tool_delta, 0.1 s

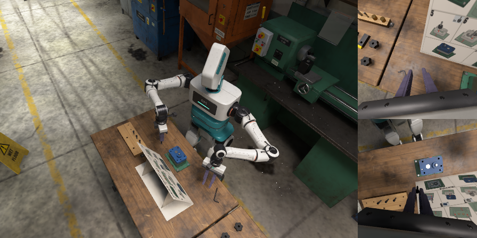R -60 1222 917, -1 100 0, 25 0 -97, 12. L 224 1311 650, -17 94 -29, -86 0 52, 32. Base. Camera 2310, 3 75 66, 100 -4 0

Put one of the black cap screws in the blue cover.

R545529494500500449488 L500500500 B500500500
